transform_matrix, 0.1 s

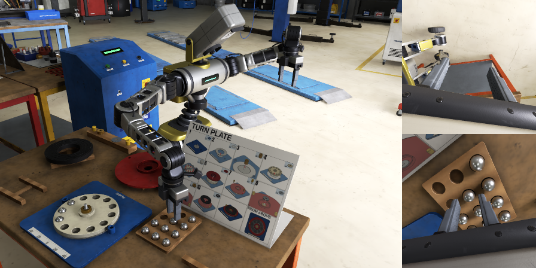R 437 -547 52, 0 0 -100, 98 -21 0, 34. L 390 201 317, 0 0 -100, 97 -25 0, 70. Base. Camera 1100 -1151 793, -60 66 -45, 74 68 1
right matrix: 0.209 0.978 -0.001 0.437 0.978 -0.209 -0.004 -0.547 -0.004 0.000 -1.000 0.052; gripper: 0.034
left matrix: 0.255 0.967 0.000 0.390 0.967 -0.255 0.003 0.201 0.003 -0.001 -1.000 0.317; gripper: 0.070
base: 0.000 0.000 0.000

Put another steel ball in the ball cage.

right matrix: 0.208 0.978 0.000 0.437 0.978 -0.208 -0.004 -0.547 -0.004 0.001 -1.000 0.045
